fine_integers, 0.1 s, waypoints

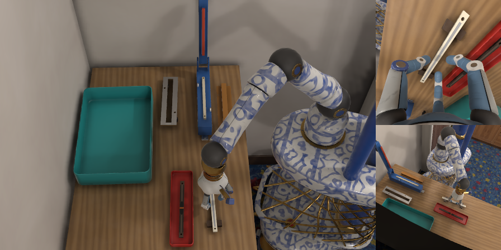R 354 408 50, 0 1 -100, 93 37 0, 38, tips 0 -27 147, 23 13 146, -23 14 147. Camera 159 1132 1448, 21 -56 -80, -94 -33 -2
35367,40799,5007,-17576,-26001,-97,3754,0,-2696,14651,2279,1350,14643,-2323,1351,14661

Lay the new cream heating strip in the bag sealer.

35531,40900,3682,-17574,-25992,-79,3829,0,-2714,14653,2274,1336,14649,-2337,1350,14656
